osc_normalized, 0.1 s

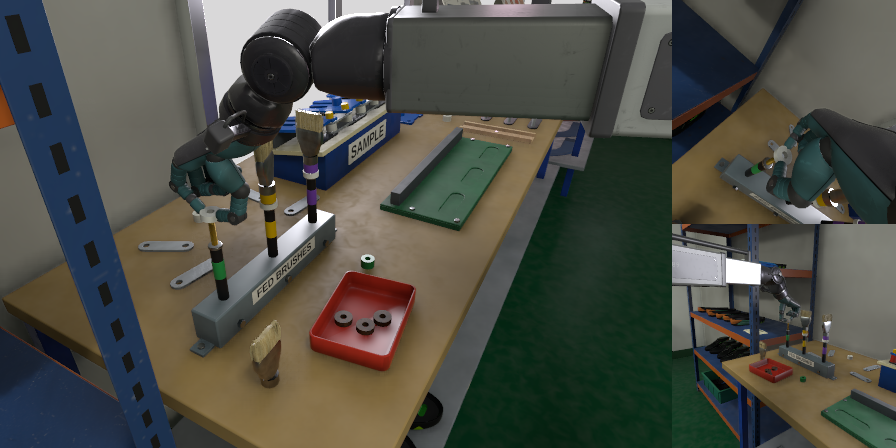R 759 171 175, 0 0 -100, 100 0 0, 5, tips 18 30 104, 18 65 104, 7 33 76, -8 30 69, -17 31 62. Camera 382 533 480, 42 -74 -53, -87 -49 0

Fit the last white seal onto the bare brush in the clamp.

[0.000, 0.000, -0.017, 0.000, 0.000, 0.000, 0.99, 0.000, 0.000, 0.000, 0.000, 0.000, 0.000, 0.000, 0.000, 0.000, 0.000, 0.000, 0.000, 0.000, 0.000, 0.000]
